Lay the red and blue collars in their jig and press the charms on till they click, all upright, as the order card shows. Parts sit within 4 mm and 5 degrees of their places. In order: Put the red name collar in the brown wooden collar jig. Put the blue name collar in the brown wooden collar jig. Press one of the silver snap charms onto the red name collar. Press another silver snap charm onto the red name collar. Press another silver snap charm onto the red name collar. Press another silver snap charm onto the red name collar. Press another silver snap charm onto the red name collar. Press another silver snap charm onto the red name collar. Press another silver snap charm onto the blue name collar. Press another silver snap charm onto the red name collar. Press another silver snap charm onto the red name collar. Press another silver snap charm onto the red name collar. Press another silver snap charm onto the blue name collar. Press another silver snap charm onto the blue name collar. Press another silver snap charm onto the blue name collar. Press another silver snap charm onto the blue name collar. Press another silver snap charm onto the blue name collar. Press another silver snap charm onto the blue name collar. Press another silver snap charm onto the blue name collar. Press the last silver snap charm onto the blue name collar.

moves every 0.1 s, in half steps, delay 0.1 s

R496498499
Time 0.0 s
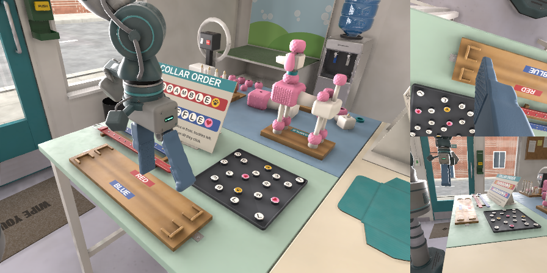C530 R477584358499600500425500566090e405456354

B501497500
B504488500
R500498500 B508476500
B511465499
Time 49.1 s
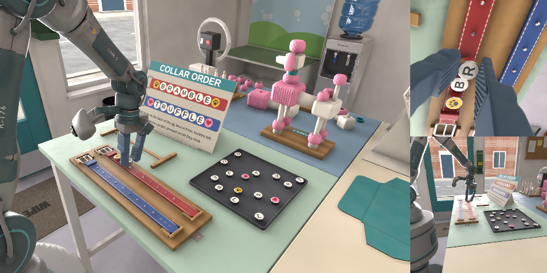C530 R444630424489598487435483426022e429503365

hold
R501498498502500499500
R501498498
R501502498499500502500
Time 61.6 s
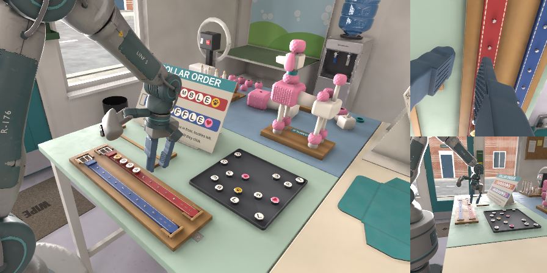C530 R472627415484598490419481445029e441503360

R626500475501546498500
R624498477501548496500
R624498477499550498500
R625498479499550498500
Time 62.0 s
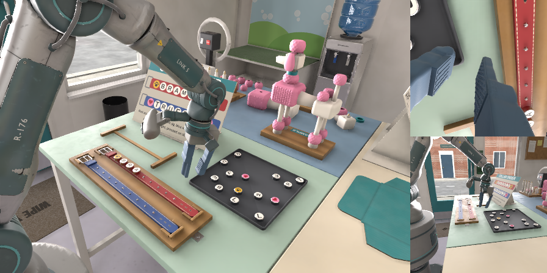C530 R499627411481598496405481476029e454508359

R625500479501552498500
R625498479501552496500
R624498477499552496500
R623498479499550498500
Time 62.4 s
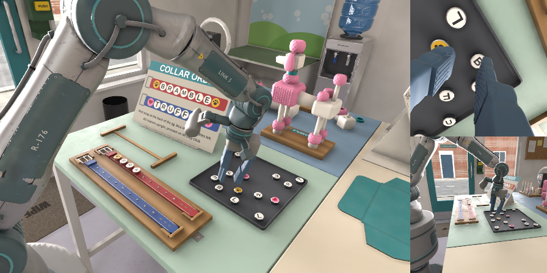C530 R525627406482598503403482513029e468515358

R623498479501548498500
R625498481501546498500
R623498481499544496500
R616504483499542496500
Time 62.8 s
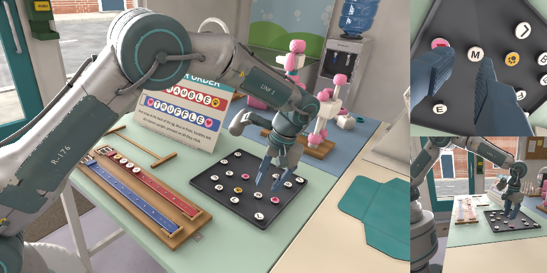C530 R552627402484598508413482545029e483527357

R602510483501538496500
R563526490501530498500
R524536496501522498500
R501526502
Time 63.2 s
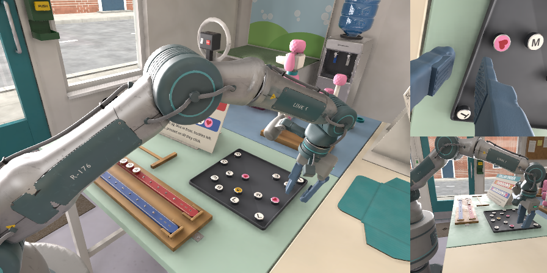C530 R567632400486598511425482564029e492537356

R498508501501504498500
hold
hold
hold
hold
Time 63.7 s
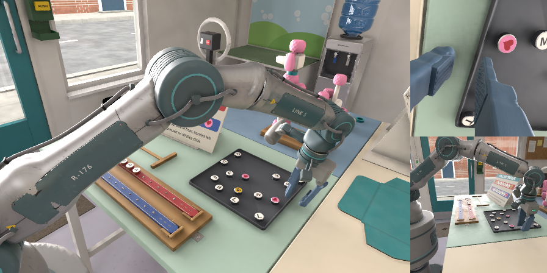C530 R567633400487598512426483565029e492538356

R496496501
R495496503
hold
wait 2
R498508501
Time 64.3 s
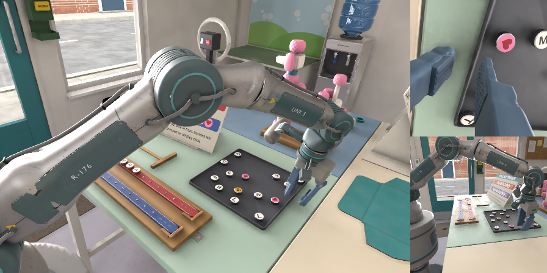C530 R566633400487598512426483565029e492537356

R498516506
R498518506
R498512501
R499508496
